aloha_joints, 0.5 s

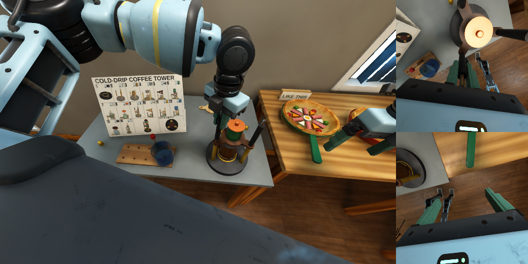R joints 125 56 -95 104 -82 94 -145, 483 -300 1042, 0 0 -100, 24 -97 0, 104. L joints 133 21 -104 101 108 -81 47, 454 59 1038, 0 0 -100, -49 -87 0, 17. Torso joints 445. Base. Head 20 52. Camera 162 26 1352, 58 21 -78, 34 -94 0
[2.319, 0.375, -1.817, 1.771, 1.882, -1.408, 0.814, 0.16, 2.177, 0.974, -1.652, 1.821, -1.424, 1.639, -2.534, 0.95, 0.445, 0.000, 0.000, 0.000, 0.352, 0.901]

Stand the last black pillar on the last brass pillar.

[2.301, 0.373, -1.826, 1.777, 1.862, -1.393, 0.821, 0.11, 2.177, 0.973, -1.652, 1.821, -1.424, 1.639, -2.534, 0.95, 0.445, 0.000, 0.000, 0.000, 0.352, 0.901]
